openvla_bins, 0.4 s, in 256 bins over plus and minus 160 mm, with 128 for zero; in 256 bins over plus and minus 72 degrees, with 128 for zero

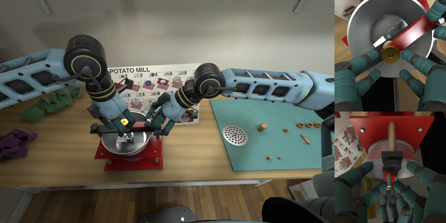R -49 36 436, -67 50 54, 4 76 -65, 50, tips 19 -33 131, 19 33 131, -19 12 131, -19 -13 131. L -151 45 413, 0 65 76, 84 41 -35, 35, tips 19 26 131, 19 -26 131, -19 -24 131, -19 24 131. Base. Camera 1410, 0 -65 -76

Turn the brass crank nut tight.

128 128 128 128 128 128 116 128 128 128 128 128 128 128 128 128 128 128 128 140 127 129 128 74 65 80 128 128 128 128 128 128 128 128 128 128 128 128 128 128 128
